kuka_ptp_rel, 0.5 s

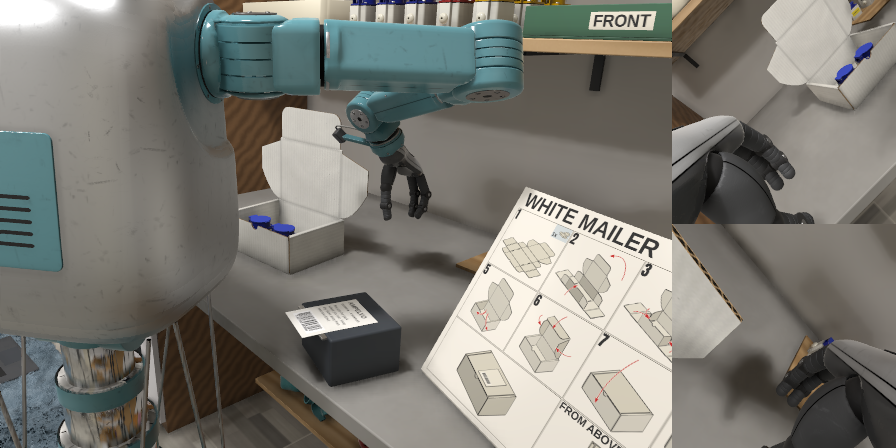R joints 99 77 -114 123 48 -80 95, 402 -413 932, -17 -1 -99, 73 -67 -12, 55, tips 15 12 125, 21 82 126, 4 82 126. L joints 131 79 -148 129 72 -21 9, 405 253 972, 12 -12 -99, -70 70 -17, 35, tips 15 -22 124, 21 -72 125, 4 -72 125. Torso joints 337. Base. Camera -638 -470 1269, 93 17 -33, 18 -98 2

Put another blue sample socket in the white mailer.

R: PTP_REL {A1 -1.33, A2 -1.19, A3 1.06, A4 -20.98, A5 -2.01, A6 10.27, A7 -11.53}
R: GRIP(55.5)
L: GRIP(35.5)
